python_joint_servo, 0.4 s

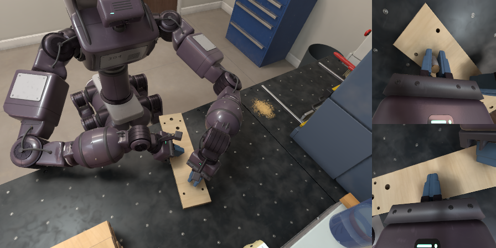R joints 83 50 -48 110 -114 50 5, 704 17 898, 32 73 -61, 92 -39 0, 0. L joints 98 39 -48 76 -104 78 -18, 826 12 899, 16 -41 -90, -94 -34 -1, 14. Torso joints 103. Camera 1045 -257 1635, -47 39 -79, 52 85 11
right.servo_j([1.450, 0.877, -0.845, 1.927, -1.992, 0.867, 0.086])
right.gripper.move(0.000)
left.servo_j([1.705, 0.682, -0.830, 1.332, -1.810, 1.366, -0.323])
left.gripper.move(0.014)
torso.move(0.103)

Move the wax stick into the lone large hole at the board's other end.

right.servo_j([1.449, 0.873, -0.852, 1.920, -1.995, 0.872, 0.085])
left.servo_j([1.709, 0.682, -0.829, 1.331, -1.809, 1.367, -0.323])
left.gripper.move(0.041)
torso.move(0.102)
